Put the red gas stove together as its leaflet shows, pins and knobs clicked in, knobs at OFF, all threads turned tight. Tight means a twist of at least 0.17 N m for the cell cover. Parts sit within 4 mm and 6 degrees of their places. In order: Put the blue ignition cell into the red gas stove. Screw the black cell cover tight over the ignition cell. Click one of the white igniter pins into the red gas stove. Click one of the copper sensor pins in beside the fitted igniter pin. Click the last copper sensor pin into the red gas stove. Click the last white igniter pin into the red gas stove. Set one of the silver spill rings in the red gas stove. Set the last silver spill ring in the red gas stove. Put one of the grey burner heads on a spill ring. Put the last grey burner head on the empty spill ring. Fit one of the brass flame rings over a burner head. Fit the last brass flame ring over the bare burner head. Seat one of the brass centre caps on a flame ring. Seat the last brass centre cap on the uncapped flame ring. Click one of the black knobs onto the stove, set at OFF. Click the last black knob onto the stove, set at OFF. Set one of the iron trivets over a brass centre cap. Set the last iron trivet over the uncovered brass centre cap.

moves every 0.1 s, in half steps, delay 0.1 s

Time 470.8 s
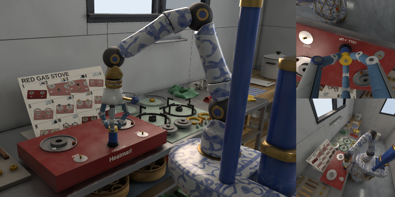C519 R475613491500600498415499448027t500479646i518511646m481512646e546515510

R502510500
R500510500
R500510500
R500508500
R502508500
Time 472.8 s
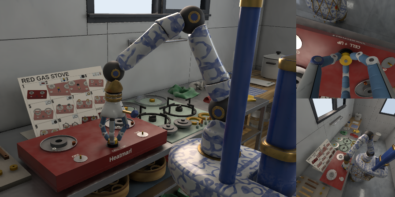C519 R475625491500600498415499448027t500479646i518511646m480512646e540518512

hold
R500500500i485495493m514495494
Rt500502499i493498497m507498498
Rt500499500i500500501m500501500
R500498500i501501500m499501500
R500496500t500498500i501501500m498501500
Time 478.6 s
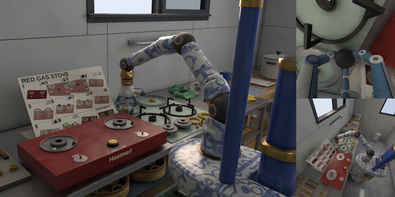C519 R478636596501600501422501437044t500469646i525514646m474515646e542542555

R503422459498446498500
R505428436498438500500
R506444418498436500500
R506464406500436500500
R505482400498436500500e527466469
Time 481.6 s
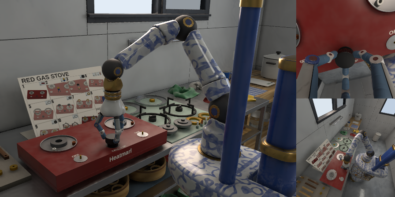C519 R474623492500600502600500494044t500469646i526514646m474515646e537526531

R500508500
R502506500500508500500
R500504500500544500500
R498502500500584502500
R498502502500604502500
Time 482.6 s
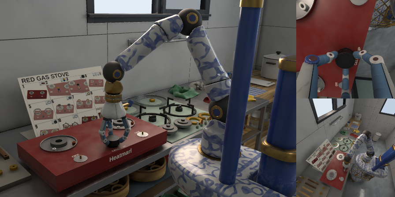C519 R474624491499600502520502402044t500470645i525515646m473515646e539519516

R499502506500608502500
R499502506500608502500
R501502508500608502500
R501502508500608502500
R501502508500608502500
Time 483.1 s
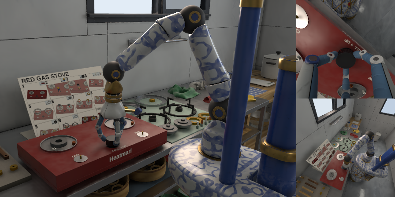C519 R474624491499600502428501431044t500471645i526515646m474517646e540517509

R501502508498608502500e502496487
R501502508500608500500i479486491m518483491
R503502508500610500500
R503502506500608502500
R503502506500608502500i478488490m515483491
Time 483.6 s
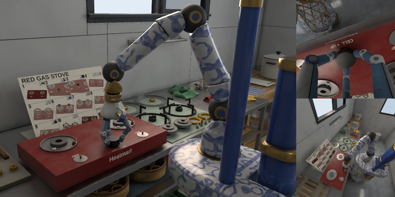C519 R474624491499600502403499524044t500470645i528514646m476516646e541516504

R503502506500608500500
R503502506500608500500i476489490
R503502504500608502500
R503502504500608502500
R505502503500608502500i478490491m516486492
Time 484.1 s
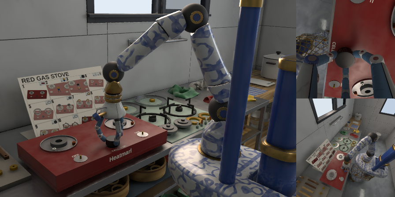C519 R474624491499600502468498595044t500468646i526513646m475514646e541516500

R503502504500608502500
R502502502498608502500
R500502502498608502500
R500502502500608500500
R500502502500608502500i481489491
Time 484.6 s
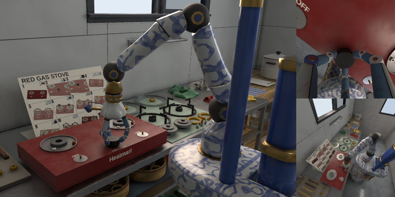C519 R474625492500600502563499578044t500468646i524514646m473513646e541516496

R500502502498608502500
R498502502498600502500t500518494i483488492m520488491
R496502503500562502500
R498502502502524502500
hold
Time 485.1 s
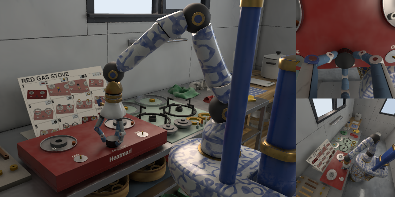C519 R475625491499600502598500520044t500469646i524514646m472514646e541515494

R496502503500500500500
hold
hold
R500500500500500500500
Ri483486491
hold
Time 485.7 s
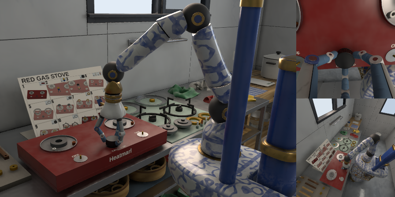C519 R475625491500600502598500520044t500469646i524514646m473514646e541516494

hold
R500500500
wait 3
Rt500517494i484487492m520489492
Rt500508498i492494497m510494497
Rt500499500i500500501m500500501
Ri501500500m499500500
Rt500499500i501501500m498501500
Rt500498499i501501499m498501499
Rt500497500i502501500m497501500
Rt500493500i508504500m495503500
Rt500495500i507504500m496504500
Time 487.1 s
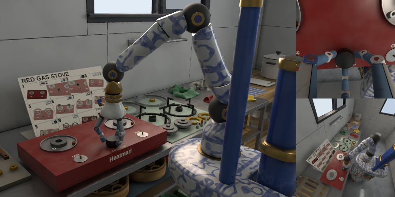C519 R475625491500600502598500520052t500465646i528516646m469516646e541516494

Rt500497500m497503500
Rm499502500
R500500502502472500500
R498500502502428500500
R498500502502402500500t500500501
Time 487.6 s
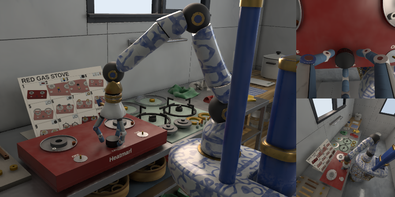C519 R474625491500600503594499535062t500461646i534520646m466519646e541516494

R500500502502396498500
R502500500500396498500
R502500500500396498500
R502500502502394498500
R500500500502394498500
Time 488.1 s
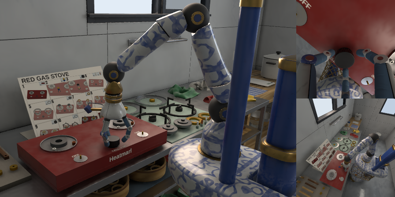C519 R475625492499600502522498597062t500461647i534520646m466519646e541516498

R500500500502396498500
R500498500502396498500
R502498502500396498500
R500500502500394498500
R500500500502396498500
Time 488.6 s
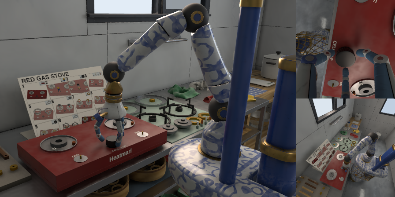C519 R475625492499600502438498579062t500461647i534520646m466519646e541516501

R500500500502396498500
R500500500502394498500
R500500502502396498500
R500500500500396498500
R500500500500394498500
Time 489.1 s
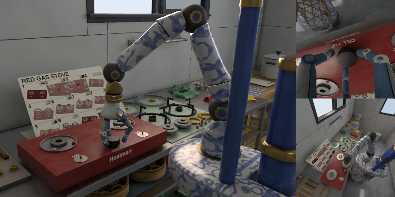C519 R475625492499600503402500482062t500461647i534520646m466519646e541516506

R500500500502394498500
R500498500502396500500
R498498500500396500500
R498500500502394498500
R500500498502396498500
